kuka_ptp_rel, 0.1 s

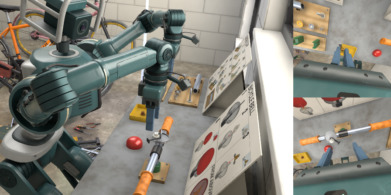R joints 137 44 -110 106 -55 95 -122, 391 -188 176, 0 0 -100, 0 -100 0, 65. L joints 128 49 -95 108 -59 104 -119, 375 200 184, 0 0 -100, -1 -100 0, 12. Torso joints 251. Base. Camera 537 -1032 656, -18 88 -43, 97 23 6

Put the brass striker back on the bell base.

R: PTP_REL {A1 0.83, A2 3.71, A3 -0.42, A4 0.83, A5 -1.09, A6 1.88, A7 -2.14}
R: GRIP(100.2)
L: PTP_REL {A1 -0.46, A2 -3.97, A3 0.32, A4 -1.60, A5 0.40, A6 -1.27, A7 2.05}
L: GRIP(0.3)
